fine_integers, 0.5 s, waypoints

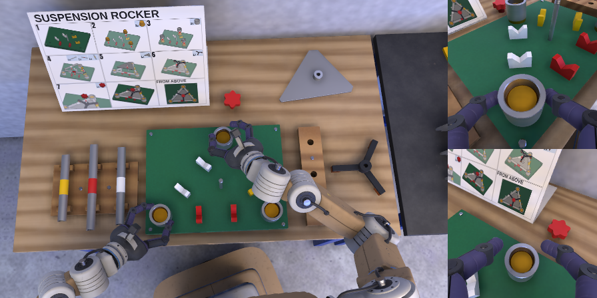R 503 -177 122, 79 15 -59, 19 -98 0, 45, tips 0 -31 146, 0 30 146. L 369 48 64, 40 -71 -58, -87 -49 0, 47, tips 0 32 146, 0 -32 146. Base. Camera 175 -52 1159, 26 -10 -96, -36 -93 0
50261,-17679,12242,-27163,-2663,-13785,4459,0,-3119,14599,0,3001,14606,36863,4806,6440,21103,-12389,10834,4738,0,3203,14575,0,-3195,14641,0,0,0

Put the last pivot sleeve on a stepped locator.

50266,-17653,12261,-27162,-2661,-13784,4481,0,-3145,14604,0,3038,14613,36902,4672,6236,21070,-12245,11014,5207,0,3549,14582,0,-3538,14647,0,0,0
